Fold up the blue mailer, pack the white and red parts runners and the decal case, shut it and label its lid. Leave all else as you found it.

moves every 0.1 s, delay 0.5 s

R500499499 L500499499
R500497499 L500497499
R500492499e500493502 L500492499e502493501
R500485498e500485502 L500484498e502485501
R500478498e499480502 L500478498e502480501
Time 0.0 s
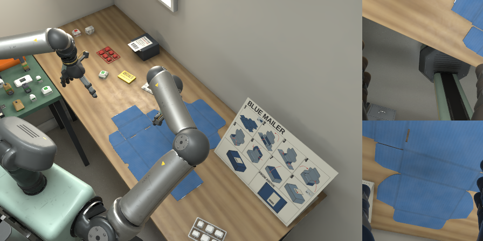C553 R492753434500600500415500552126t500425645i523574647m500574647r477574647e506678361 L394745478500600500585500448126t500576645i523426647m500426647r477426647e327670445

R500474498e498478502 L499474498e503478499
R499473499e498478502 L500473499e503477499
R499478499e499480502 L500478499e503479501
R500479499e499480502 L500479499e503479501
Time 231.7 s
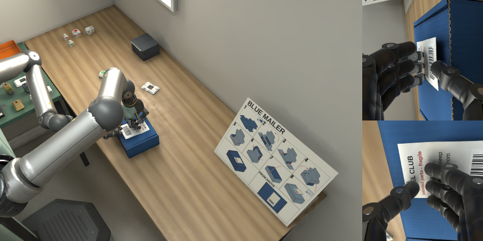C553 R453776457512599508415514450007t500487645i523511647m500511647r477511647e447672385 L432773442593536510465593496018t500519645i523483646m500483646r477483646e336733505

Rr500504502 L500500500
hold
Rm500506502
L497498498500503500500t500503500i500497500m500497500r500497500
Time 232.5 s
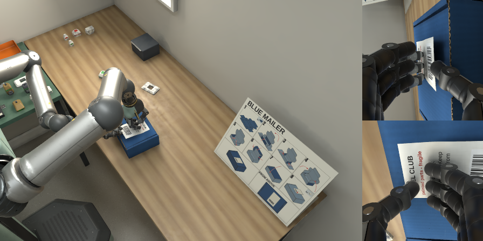C553 R453776457512599507415514450007t500487645i523511647m500511647r477511647e447672385 L432773442593536510465593496018t500519645i523483646m500483646r477483646e336733506

R496493495i500505502m500504502r500503501 L470493539499508501500t500505500i500495500m500494500r500494500e424471512
R490491492i500503501m500501501r500501500 L473493545500507500500t500503500i500498500m500498500r500497500
R483493489i500497499m500496499r500497499e499492497 L479493549500505500500t500505500i500495500m500495500r500495500
R479497486i500495498m500495498 L485493552500504501500t500503500i500498500m500498500r500498500
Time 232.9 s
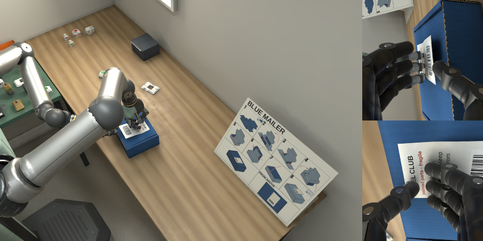C553 R453776457512599507415514450007t500487645i523512647m500512647r477512647e447672385 L427771443594535498465594501023t500522645i523480646m500480647r477480646e329726511

R477500485r500497499 L488494554500503501500t500505500i500495500m500495500r500495500
R481503487i500497498r500498499 L492496543500503500500t500503500i500498500m500498500r500498500
R490508492 L495497523t500505500i500495500m500495500r500495500
R496512496 L499498509t500505500i500495500m500495500r500495500
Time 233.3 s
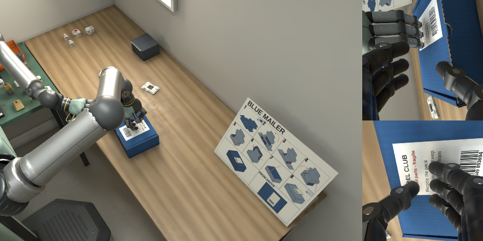C553 R450774455512599507415514450011t500487645i523516649m500516649r477514648e448670383 L416769461593535488465594504032t500526645i523476646m500475647r477475646e300713517

R499511498 Lr500496500
R500507498
R500506498
Ri500502501r500502501 L500500499
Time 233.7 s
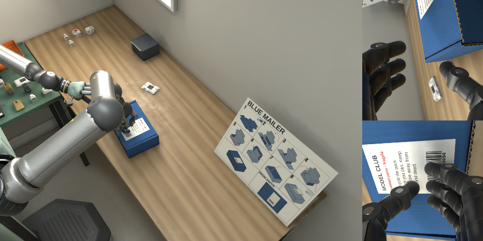C553 R442774450512599507415514450007t500487645i523511647m500512647r477511647e448667381 L411767481592536484465593505040t500530645i523472647m500472647r477471646e282705514

Rr500503501
Ri500503502m500503502r500504502
R504496496t500496500i500508502m500508502r500509502 Lt500504500i500497500m500497500r500496500
R508479489t500493500i500513502m500513502r500514502 Li500496500
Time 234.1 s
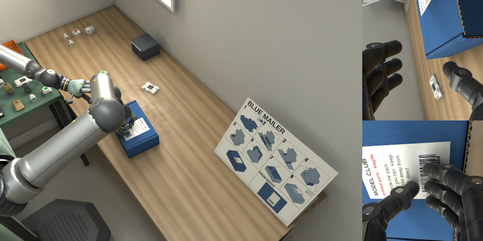C553 R441777450512599508415514450005t500487645i523509645m500509646r477509646e449669382 L411766482592536484465593505049t500534645i523467646m500467647r477468646e280705514

R512468479t500497500i500506501m500506501r500507501 Lt500503500i500497500r500497500
R515470469t500495500i500504500m500504500r500504500e507479468 Lt500505500i500495500m500495500r500495500
R518477464t500494500i500504499m500504499r500503499 Lt500503500i500497500m500497500r500497500
R521481462t500490500i500507499m500507499r500507499 Lt500506500i500494500m500494500r500495500
R522484462t500488500i500510500m500510500r500510500 Lt500506500i500495500m500495500r500495500
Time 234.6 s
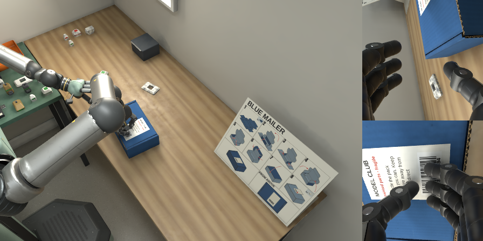C553 R442776449512599507415514450010t500486645i523513647m500513647r477513647e449669381 L411767483592536484465593505051t500535645i523466646m500466647r477466646e280705514

R523484461t500488500i500512500m500512500r500511500 Lt500505500
R521484462t500487500i500512500m500512500r500512500e504492462
R518485466t500487500i500512500m500512500r500512500e501492467
R513490476t500487500i500512500m500512500r500512500 Li500499500m500499500
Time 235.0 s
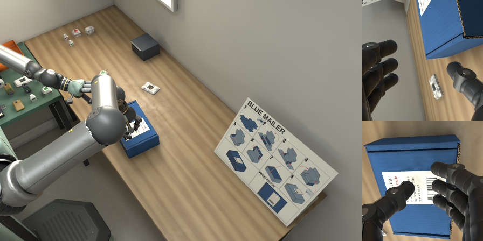C553 R449764436512599508415514450022t500480645i523520647m500520647r477520647e452660367 L411766482592536484465593505059t500539645i523462646m500462647r477462646e280705514

R505496489i500509500
R501499497
hold
hold
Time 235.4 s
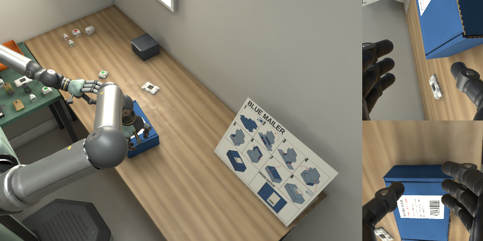C553 R458757420512599508415514450048t500467645i523532647m500533647r477532647e455657348 L411766483592536484465593505068t500544645i523458646m500458647r477458646e280705514

hold
hold
L499499498
hold
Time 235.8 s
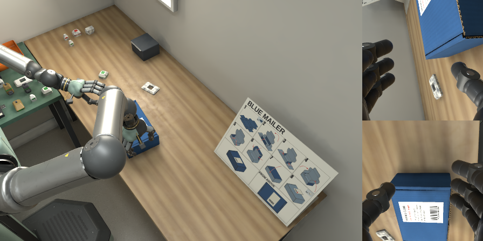C553 R461755415512599507415514450068t500456645i523542647m500542647r477542647e455656341 L411766483592536484465593505069t500544645i523457646m500457647r477458646e280705514

hold
hold
L491486508
L483474517
L479470521
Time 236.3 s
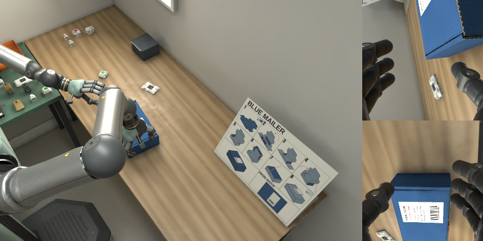C553 R461755415512599507415514450069t500456645i523543647m500542647r477542647e455656341 L411766482592536484465593505069t500545645i523457646m500457647r477458646e280705514

L480473518
L488483511
L497494503
hold
hold
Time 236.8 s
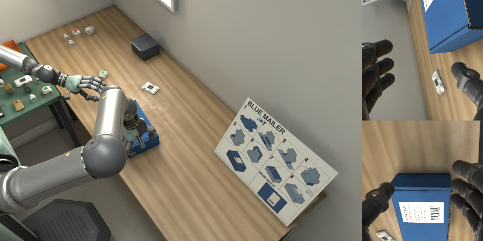C553 R461756416512599507415514450069t500456645i523543647m500542647r477542647e455656341 L408761486592536484465593505069t500545645i523457646m500457647r477457646e273703511

hold
hold
L499499499
hold
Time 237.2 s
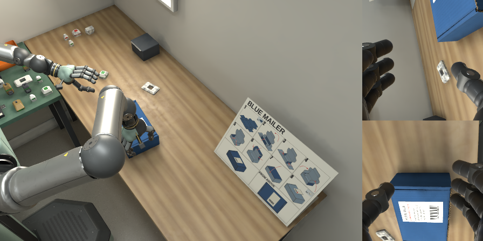C553 R461755415512599507415514450069t500456645i523543647m500542647r477542647e455656341 L402754492592536484465593505069t500545645i523457646m500457647r477457646e265701507

hold
hold
hold
hold
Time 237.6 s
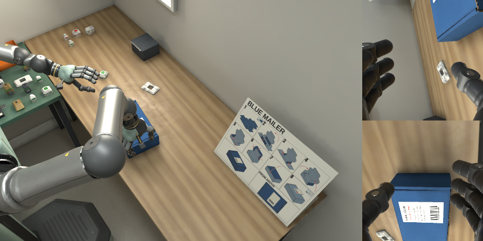C553 R461755416512599507415514450069t500456645i523543647m500542647r477542647e455656341 L403754492592536484465593505069t500545645i523457646m500457647r477457646e265701507

hold
hold
hold
hold
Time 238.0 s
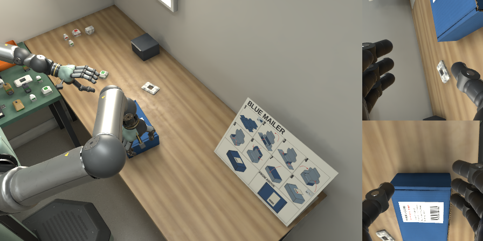C553 R461755416512599507415514450069t500456645i523543647m500542647r477542647e455656341 L402754492592536484465593505069t500545645i523457646m500457647r477457646e264701507

hold
hold
hold
hold
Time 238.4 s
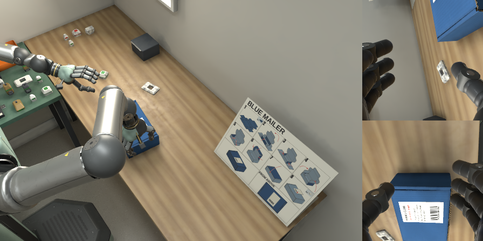C553 R461755416512599507415514450069t500456645i523543647m500542647r477542647e455656341 L402754492592536484465593505069t500545645i523457646m500457647r477457646e265701507

done
